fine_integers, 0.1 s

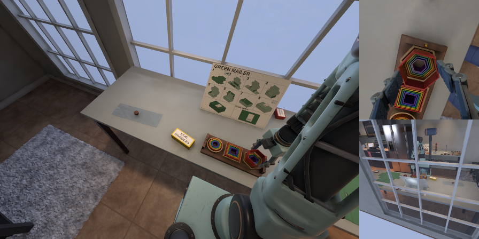R 337 -90 96, 0 0 -100, -87 -49 0, 74. Base. Camera -14 165 710, 52 24 -82, 41 -91 0
33742,-8958,9634,-27110,15845,84,7382,0,0,0

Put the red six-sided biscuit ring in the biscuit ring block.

33784,-9049,9234,-27112,15843,82,6359,2,18,0
